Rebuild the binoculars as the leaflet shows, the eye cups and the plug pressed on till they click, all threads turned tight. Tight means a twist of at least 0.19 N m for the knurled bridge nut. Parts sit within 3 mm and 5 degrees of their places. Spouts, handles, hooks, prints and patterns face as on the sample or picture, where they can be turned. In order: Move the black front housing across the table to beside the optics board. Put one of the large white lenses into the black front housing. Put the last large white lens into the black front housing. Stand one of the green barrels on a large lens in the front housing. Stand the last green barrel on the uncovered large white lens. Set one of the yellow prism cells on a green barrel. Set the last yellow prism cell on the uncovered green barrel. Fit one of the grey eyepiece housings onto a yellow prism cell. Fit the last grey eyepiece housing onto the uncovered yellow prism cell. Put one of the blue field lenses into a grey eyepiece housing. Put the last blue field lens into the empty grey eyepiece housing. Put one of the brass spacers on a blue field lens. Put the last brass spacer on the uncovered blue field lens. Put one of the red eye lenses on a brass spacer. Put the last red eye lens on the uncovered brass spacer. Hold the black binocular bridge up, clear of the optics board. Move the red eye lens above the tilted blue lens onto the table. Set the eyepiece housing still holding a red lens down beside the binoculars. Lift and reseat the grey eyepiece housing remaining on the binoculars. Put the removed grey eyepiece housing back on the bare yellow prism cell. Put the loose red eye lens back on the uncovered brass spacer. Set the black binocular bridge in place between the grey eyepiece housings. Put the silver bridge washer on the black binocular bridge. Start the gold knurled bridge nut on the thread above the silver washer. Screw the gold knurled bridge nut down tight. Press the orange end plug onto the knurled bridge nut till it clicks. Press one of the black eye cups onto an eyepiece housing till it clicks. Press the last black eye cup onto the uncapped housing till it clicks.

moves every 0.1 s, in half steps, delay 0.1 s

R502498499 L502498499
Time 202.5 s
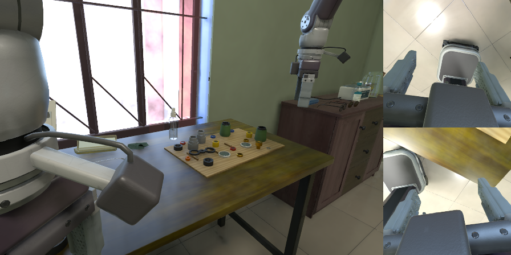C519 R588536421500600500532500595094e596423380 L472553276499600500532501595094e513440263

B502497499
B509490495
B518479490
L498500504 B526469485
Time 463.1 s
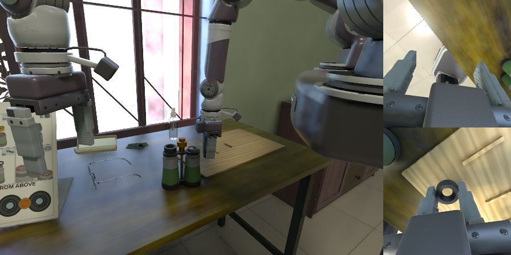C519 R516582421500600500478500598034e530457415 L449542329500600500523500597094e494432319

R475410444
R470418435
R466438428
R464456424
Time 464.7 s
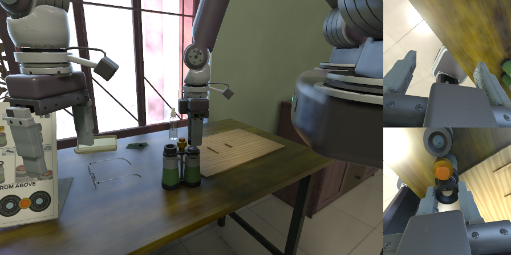C519 R503561394500600500478500598034e532441392 L449542329500600500523500597094e494432319

R501520499
R501518499
R501516501
R503518500
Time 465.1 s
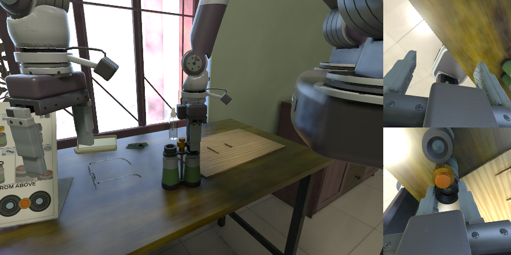C519 R502565394500600500478500598034e530444392 L449542329500600500523500597094e494432319

R503518500
R503524500
R503530500
hold
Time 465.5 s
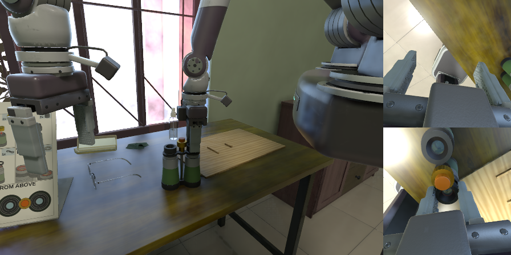C519 R502566394499600500478500598034e529445393 L449542329500600500523500597094e494432319

R501526501
R501518501
R501508501
R501500501
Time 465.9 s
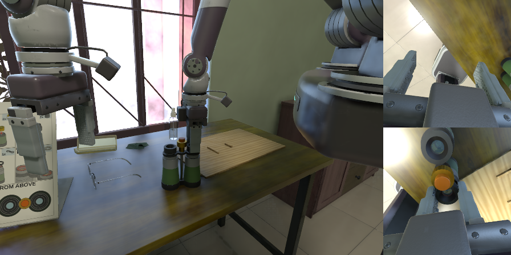C519 R502566394499600500478500598034e529445393 L449542329500600500523500597094e494433319

R503494500
R503492500
hold
hold
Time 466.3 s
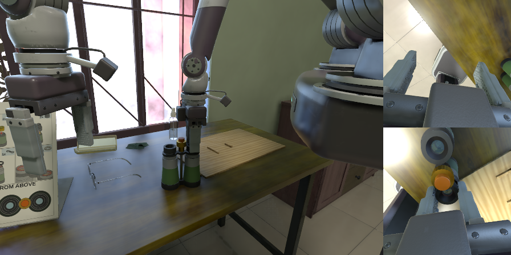C519 R502566394500600500478500598034e530445392 L449542329500600500523500597094e494432319

R503494500
hold
hold
R501500501
R503502500500500503513
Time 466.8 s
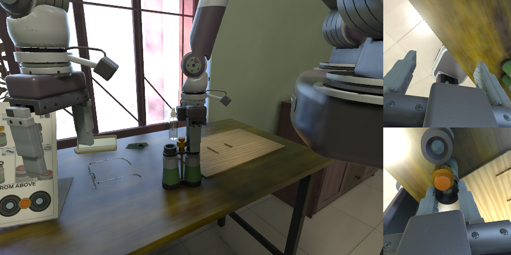C519 R502566394501600500478500598034e530445392 L449542329500600500523500597094e494432319

R503502500
hold
hold
R503498500
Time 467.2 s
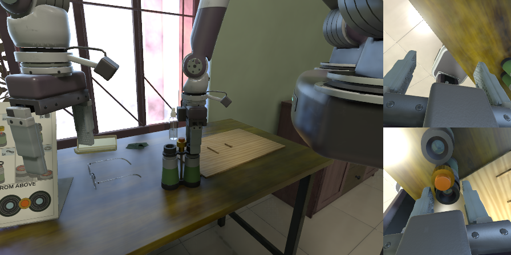C519 R502566394499600500478500598047e530445392 L449542329500600500523500597094e494432319

R503490500
R504478501
R506458500
R508442500
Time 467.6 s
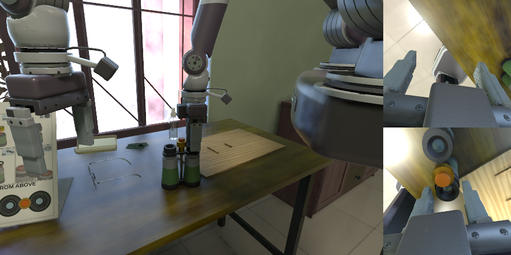C519 R502563394500600500478500598047e530443392 L449542329500600500523500597094e494432319

R518432501
R528430499
R531442499
R528454499501500499540
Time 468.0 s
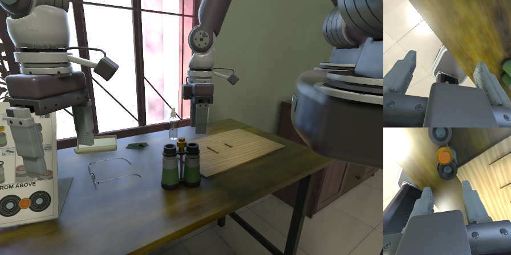C519 R506550394499600500478500598047e538432392 L449542329500600500523500597094e494432319

R521470501500500497540
R514482499499500499540
R507490501500500500514
R503496500
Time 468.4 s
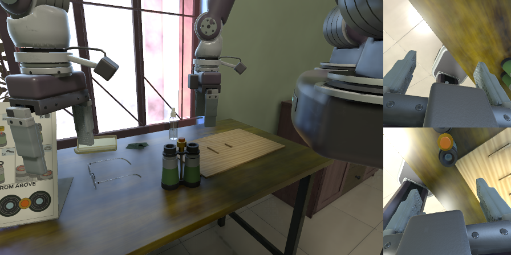C519 R510544394500600500478500598094e544426392 L449542329500600500523500597094e494432319

hold
hold
hold
hold
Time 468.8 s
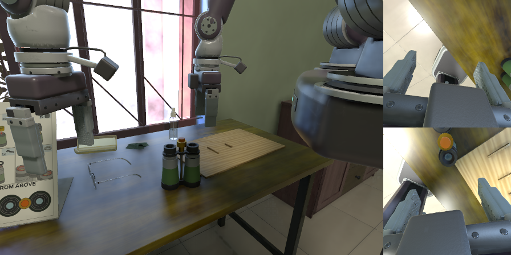C519 R510544393500600500478500598094e544426391 L449542329500600500523500597094e494432319

hold
hold
hold
hold
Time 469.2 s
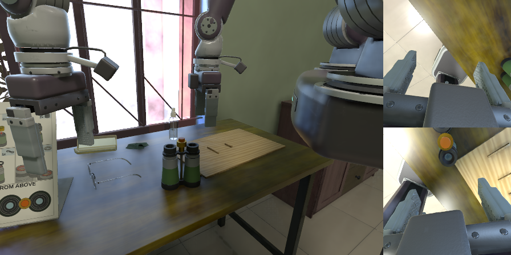C519 R510544393500600500478500598094e544426392 L449542329500600500523500597094e494432319

hold
hold
hold
hold
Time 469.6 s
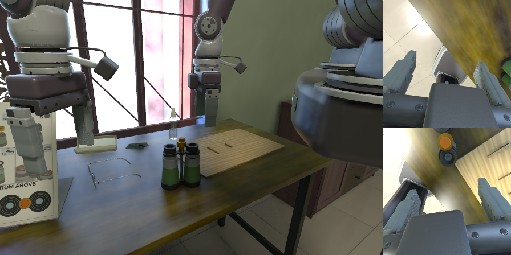C519 R510544393500600500478500598094e544426392 L449542329500600500523500597094e494432319

done
